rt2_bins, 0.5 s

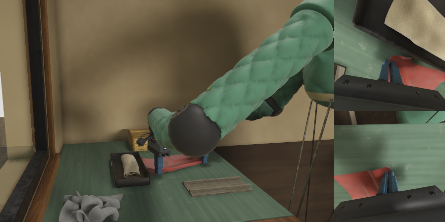R 542 -23 15, 4 3 -100, -77 64 -1, 2. L 663 170 14, 1 0 -100, 79 -61 1, 7. Base. Camera 141 1219 467, 41 -89 -18, -91 -42 1

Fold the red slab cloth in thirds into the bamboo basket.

0 129 128 136 129 127 128 247 129 126 137 127 129 128 244 128 128 128
